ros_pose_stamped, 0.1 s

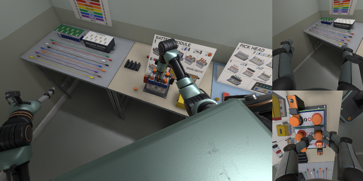R 507 -358 165, 0 0 -100, -69 72 0, 24, tips 0 -21 146, 12 20 146, -12 20 147. L 530 282 349, 93 4 -37, -5 -97 -25, 126, tips 0 75 145, 12 -74 147, -12 -74 147. Base. Camera 116 -27 801, 47 -20 -86, -39 -92 0
right_pose: {position: {x: 0.5071, y: -0.3584, z: 0.1651}, orientation: {x: 0.372, y: -0.928, z: -0.001, w: 0.001}}
right_gripper: {position: 0.0243}
right_thumb: {thumb_x: 0.0000, thumb_y: -0.0210, thumb_z: 0.1458}
right_index: {index_x: 0.0115, index_y: 0.0204, index_z: 0.1464}
right_middle: {middle_x: -0.0115, middle_y: 0.0202, middle_z: 0.1466}
left_pose: {position: {x: 0.5302, y: 0.2821, z: 0.3485}, orientation: {x: -0.822, y: 0.094, z: -0.555, w: 0.090}}
left_gripper: {position: 0.1261}
left_thumb: {thumb_x: 0.0000, thumb_y: 0.0751, thumb_z: 0.1454}
left_index: {index_x: 0.0115, index_y: -0.0741, index_z: 0.1465}
left_middle: {middle_x: -0.0115, middle_y: -0.0741, middle_z: 0.1465}
base: {forward: 0.0000, left: 0.0000, turn_left: 0.000}

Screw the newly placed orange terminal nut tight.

right_pose: {position: {x: 0.5077, y: -0.3573, z: 0.1631}, orientation: {x: 0.593, y: -0.805, z: -0.002, w: 0.002}}
right_gripper: {position: 0.0139}
right_thumb: {thumb_x: 0.0000, thumb_y: -0.0157, thumb_z: 0.1458}
right_index: {index_x: 0.0115, index_y: 0.0158, index_z: 0.1464}
right_middle: {middle_x: -0.0115, middle_y: 0.0156, middle_z: 0.1466}
left_pose: {position: {x: 0.5304, y: 0.2822, z: 0.3484}, orientation: {x: -0.822, y: 0.094, z: -0.555, w: 0.090}}
